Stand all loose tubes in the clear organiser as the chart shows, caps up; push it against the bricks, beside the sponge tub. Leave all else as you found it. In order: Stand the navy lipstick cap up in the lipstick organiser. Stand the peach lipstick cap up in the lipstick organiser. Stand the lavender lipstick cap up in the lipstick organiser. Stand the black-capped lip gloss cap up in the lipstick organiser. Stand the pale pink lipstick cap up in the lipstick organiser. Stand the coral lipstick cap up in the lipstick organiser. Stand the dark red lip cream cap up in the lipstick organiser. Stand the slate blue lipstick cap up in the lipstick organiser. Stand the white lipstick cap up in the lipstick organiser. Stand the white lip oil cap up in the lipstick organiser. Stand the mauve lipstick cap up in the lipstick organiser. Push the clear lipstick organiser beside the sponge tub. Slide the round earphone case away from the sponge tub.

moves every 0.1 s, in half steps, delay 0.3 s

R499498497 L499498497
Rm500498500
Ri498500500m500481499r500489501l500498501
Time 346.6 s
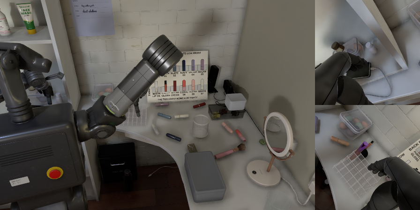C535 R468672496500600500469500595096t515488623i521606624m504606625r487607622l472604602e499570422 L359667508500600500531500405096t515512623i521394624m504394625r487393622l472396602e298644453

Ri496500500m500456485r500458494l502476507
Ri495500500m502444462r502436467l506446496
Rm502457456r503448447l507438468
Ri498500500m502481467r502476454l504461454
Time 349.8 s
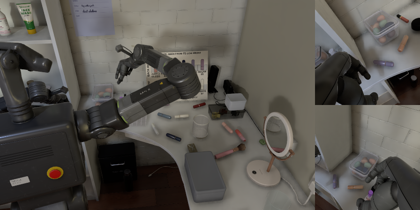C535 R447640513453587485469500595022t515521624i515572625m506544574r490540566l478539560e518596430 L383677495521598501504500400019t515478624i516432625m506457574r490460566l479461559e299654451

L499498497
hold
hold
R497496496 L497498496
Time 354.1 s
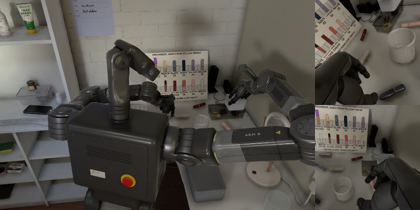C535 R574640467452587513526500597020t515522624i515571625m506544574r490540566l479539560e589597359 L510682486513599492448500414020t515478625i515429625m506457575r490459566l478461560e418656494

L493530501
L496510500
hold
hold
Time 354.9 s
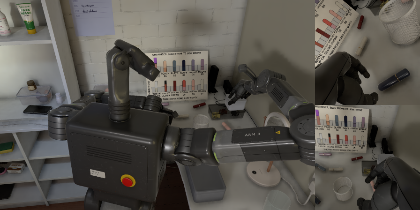C535 R574640467452587513526500597020t515522624i515571625m506544574r490540566l479539560e589597359 L507695487500600500448500415020t515478625i515429625m506457575r490459566l478461560e420659493

L502542496
L499532497
L499520497
L498512499
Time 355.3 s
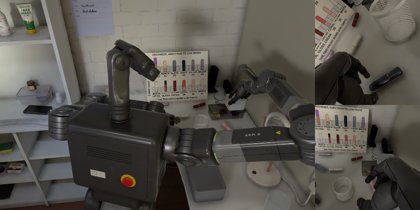C535 R574640467452587513526500597020t515522624i515571625m506544574r490540566l479539560e589597359 L510703485500600500448500415020t515478625i515429625m506457575r490459566l478461560e422661492

hold
Lt500499499
hold
hold
hold
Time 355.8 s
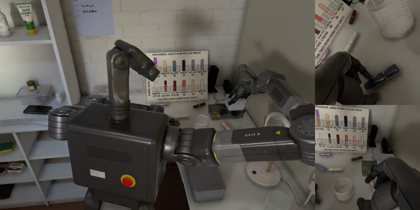C535 R574640467452587513526500597020t515522624i515571625m506544574r490540566l479539560e589597359 L510707485500600500448500415020t515478624i515429625m506457575r490459566l478461560e422664491

L497500501502502501500t501496500i501502500m500500499r500500499l500500499
L497496501t501494500i501504500m500500497r500500497l501500497
Lt500496500i500503500
L497494501m500500497r500500497
L498486499t500499500i500501500m500500497r500500498l500499498
L502476496i500500501m500500503r500500503l500500502
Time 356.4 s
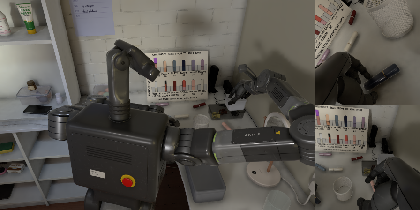C535 R574640467452587513526500597020t515522624i515571625m506544574r490540566l479539560e589597359 L510707485500600500447500415015t515474624i516432625m506456572r490459564l479461558e422664491

L509462491502500501500t500496500i500503500e522478505
L516452486e534472504
L528448481504500502500t500496500i500505500r500500501l500500501e546470502
L528458481503500504500t500497500i500504500
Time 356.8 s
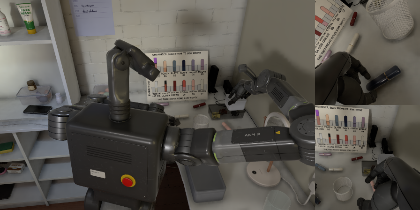C535 R574640467452587513526500597020t515522624i515571625m506544574r490540566l479539560e589597359 L510704485500600500447500415014t515473624i516432625m506457572r490460564l479461558e422663491

L518476487t500497500i500504500
Lt499497500i500505500
Lt499497500i500504500
Lt500497500i501504500
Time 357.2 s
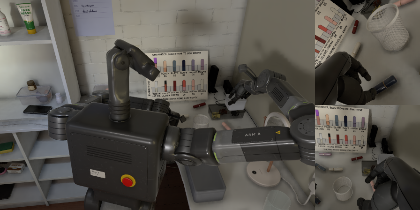C535 R574640467452587513526500597020t515522624i515571625m506544574r490540566l479539560e589597359 L515695482498600502447501415006t515468624i516437625m506457574r490460566l479461559e431657492

L498498499t500496500i500505500
Lt500496500i500504500
Lt500496500i500505500
Lt500496500i501505500
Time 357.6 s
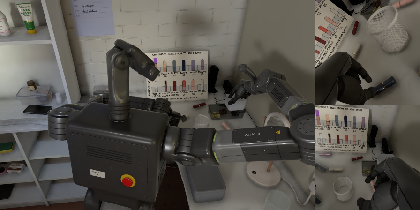C535 R574640467452587513526500597020t515522624i515571625m506544574r490540566l479539560e589597359 L515695482498600502447501415001t515465624i516442625m506457575r490460566l479461559e431657492

L495496502t500503500i500498500
L479490510498500499500t500510500i499489499
L464486522497500496500t500516500i499486499
L455496526497500496500t500514500i499485499
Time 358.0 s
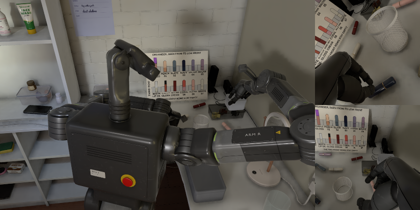C535 R574640467452587513526500597020t515522624i515571625m506544574r490540566l479539560e589597359 L515695482498600502447501415000t515461624i516447626m506457575r490460566l479461559e431657492

L458508523497500496500i499489500
L473510513
Lt500501500
hold
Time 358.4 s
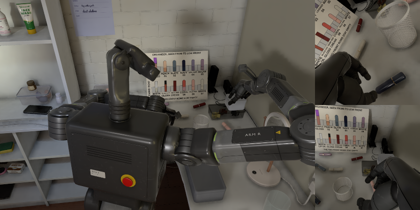C535 R574640467452587513526500597020t515522624i515571625m506544574r490540566l479539560e589597359 L508695486500600500447500415018t515477624i515431626m506456575r490460566l479461559e421658493

hold
hold
L506510497
L514522491
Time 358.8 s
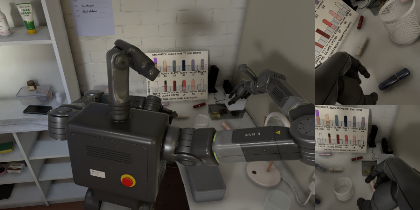C535 R574640467452587513526500597020t515522624i515571625m506544574r490540566l479539560e589597359 L507695487500600500447500415020t515478624i515429626m506456575r490460566l479461559e420658493

L514538490
L508544493e506520492
L502544496e501516494
L499532497
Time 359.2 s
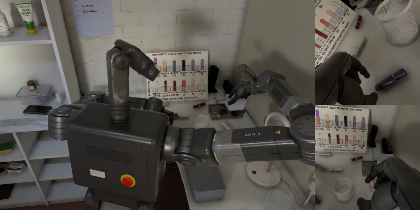C535 R574640467452587513526500597020t515522624i515571625m506544574r490540566l479539560e589597359 L509699486500600500447500415020t515478624i515429626m506456575r490460566l479461559e422661492

L498520499
L498510499498498499500
L498504499
hold
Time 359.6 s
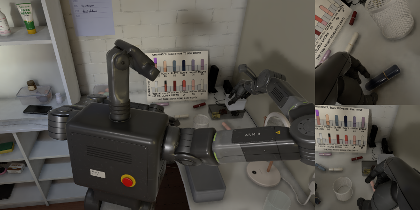C535 R574640467452587513526500597020t515522624i515571625m506544574r490540566l479539560e589597359 L510706485500600500447500415020t515478624i515429626m506456575r490460566l479461559e422663491

L498504499500500500500
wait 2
L496502498i500499500
L496500498499502502500t500497500i500503500
Lt500495500i500506500
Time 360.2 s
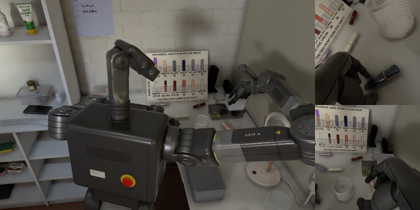C535 R574640467452587513526500597020t515522624i515571625m506544574r490540566l479539560e589597359 L510707485501600500448501415020t515478624i515429625m506456575r490460566l479461559e421664491

Li500506500
Lt500496500i500507500
Lt500496500i501507499
Li501507499
Lt500496500i501507499
